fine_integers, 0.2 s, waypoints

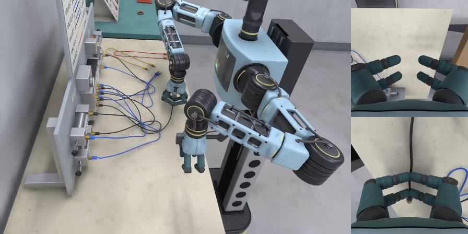R 263 -107 32, 1 0 -100, 97 -23 1, 0, tips 19 -5 109, 19 6 109, -19 5 109, -19 -5 109. L 295 375 191, 0 0 -100, 1 100 0, 28, tips 19 22 109, 19 -22 109, -19 -22 109, -19 22 109. Base. Camera 474 909 842, -17 -74 -65, -99 13 11
26313,-10714,3245,24630,19407,34,0,1857,-456,10930,1857,622,10939,-1857,499,10904,-1857,-520,10876,29509,37471,19072,-183,-31395,9,2820,1857,2222,10872,1857,-2218,10923,-1857,-2212,10895,-1857,2244,10926,0,0,0

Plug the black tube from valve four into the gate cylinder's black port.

26308,-10826,3235,24639,19412,43,0,1857,1079,9422,1857,-1582,8521,-1857,-1564,8613,-1857,1556,8593,29506,37339,19123,-184,-31395,-9,2814,1857,2194,10897,1857,-2249,10892,-1857,-2204,10903,-1857,2232,10925,0,-889,0
